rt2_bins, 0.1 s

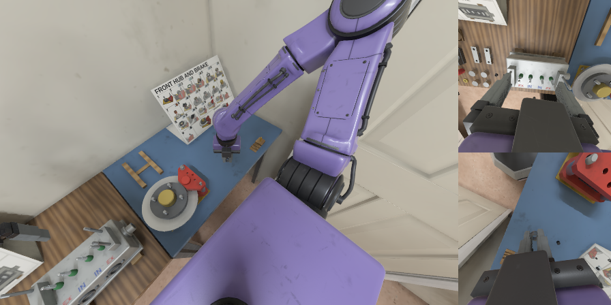R 334 -282 124, 0 -1 -100, 74 68 -1, 14. L 448 286 244, 0 0 -100, 0 -100 0, 94. Base. Head -46 56. Camera 99 -51 660, 39 -40 -83, -72 -70 0

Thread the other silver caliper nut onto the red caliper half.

0 128 142 131 128 128 163 232 128 128 128 128 128 128 0 128 128 128 128 128
